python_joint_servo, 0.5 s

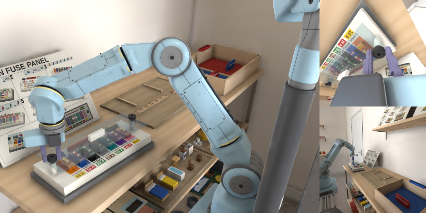R joints -18 32 27 86 -38 78 -119, 497 318 109, 0 -1 -100, 56 83 -1, 26. Torso joints 424. Base. Camera -158 765 677, 50 -73 -47, -81 -59 5
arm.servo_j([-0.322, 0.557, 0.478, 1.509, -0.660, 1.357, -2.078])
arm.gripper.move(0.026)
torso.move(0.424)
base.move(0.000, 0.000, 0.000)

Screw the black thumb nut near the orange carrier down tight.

arm.servo_j([-0.479, 0.531, 0.260, 1.504, -0.515, 1.327, -1.103])
arm.gripper.move(0.000)
